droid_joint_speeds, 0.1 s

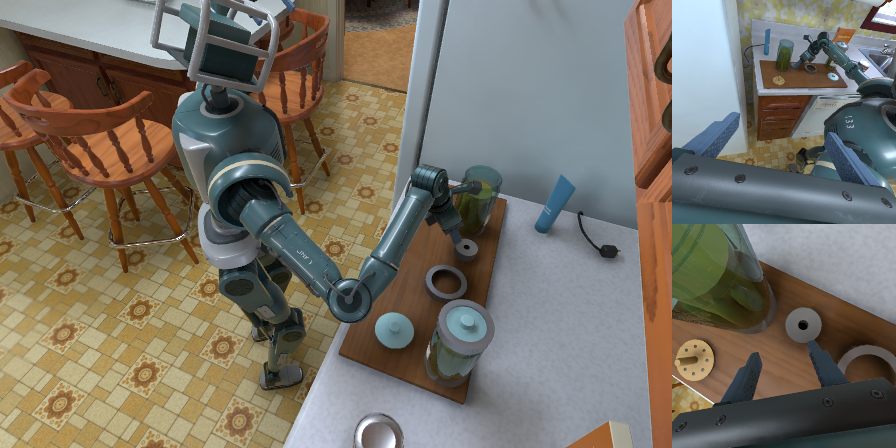R joints 55 60 -36 109 -115 96 34, 507 -330 88, 43 1 -90, 3 -100 0, 60. L joints 69 91 4 114 -34 95 0, 219 288 404, 43 -71 -55, -85 -52 0, 110. Torso joints 480. Base. Camera 53 -895 862, 18 64 -75, 96 -28 -1

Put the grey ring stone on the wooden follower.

[-0.02, 0.01, 0.01, -0.51, 0.09, -0.33, -0.84, 0.32, 0.01, -0.01, 0.00, 0.00, -0.01, 0.01, 0.01, 0.00, 0.000, 0.000, 0.000, 0.00]
